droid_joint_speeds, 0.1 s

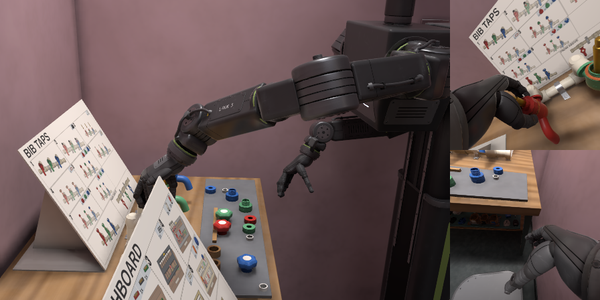R joints -54 2 10 136 24 -55 30, 207 -197 -24, -3 54 -84, 84 -45 -31, 81, tips 13 -10 103, 18 89 104, 3 90 105, -11 90 102, -24 88 86. L joints 93 37 -116 91 53 -52 78, 611 170 122, -2 0 -100, -100 -7 2, 36, tips 13 -15 104, 20 -63 105, 5 -64 105, -8 -34 52, -18 -33 48. Torso joints 757. Camera 573 1100 570, -11 -94 -33, -99 10 3

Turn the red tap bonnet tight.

[0.02, 0.00, -0.01, -0.06, 0.00, 0.04, -0.02, 0.00, 0.000, 0.000, 0.000, 0.000, 0.000, 0.000, 0.000, 0.000, 0.000, 0.000, 0.000, 0.000, 0.000, 0.000, 0.000, 0.02, -0.52, -0.13, -0.48, 0.47, -0.81, 1.25, 0.64, -0.003, 0.020, 0.000, 0.000, 0.000, 0.000, 0.000, 0.000, 0.000, 0.000, 0.000, 0.000, 0.000, 0.000, 0.000, 0.016]
